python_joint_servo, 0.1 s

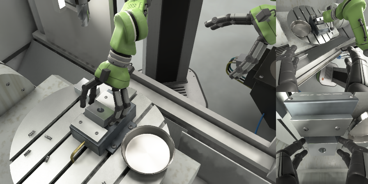R joints 13 1 43 69 13 -100 -30, 610 -400 89, 40 -41 -82, 71 70 0, 84, tips 18 -50 146, 18 50 147, -18 50 147, -18 -50 147. L joints -9 31 37 53 108 -144 110, 583 -67 254, -12 -71 -69, -91 -20 36, 126, tips 18 74 147, 18 -74 147, -18 -74 147, -18 74 147. Torso joints 792. Camera 1076 -372 742, -62 10 -78, 16 99 1
right.servo_j([0.229, 0.010, 0.751, 1.209, 0.223, -1.740, -0.519])
right.gripper.move(0.084)
right.move_thumb(0.018, -0.050, 0.146)
right.move_index(0.018, 0.050, 0.147)
right.move_middle(-0.018, 0.050, 0.147)
right.move_ring(-0.018, -0.050, 0.147)
left.servo_j([-0.160, 0.536, 0.652, 0.923, 1.877, -2.516, 1.922])
left.gripper.move(0.126)
left.move_thumb(0.018, 0.074, 0.147)
left.move_index(0.018, -0.074, 0.147)
left.move_middle(-0.018, -0.074, 0.147)
left.move_ring(-0.018, 0.074, 0.147)
torso.move(0.792)

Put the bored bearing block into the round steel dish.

right.servo_j([0.230, 0.011, 0.750, 1.209, 0.224, -1.738, -0.521])
right.gripper.move(0.081)
right.move_thumb(0.018, -0.046, 0.146)
right.move_index(0.018, 0.047, 0.147)
right.move_middle(-0.018, 0.047, 0.147)
right.move_ring(-0.018, -0.047, 0.147)
left.servo_j([-0.160, 0.537, 0.651, 0.923, 1.876, -2.515, 1.921])
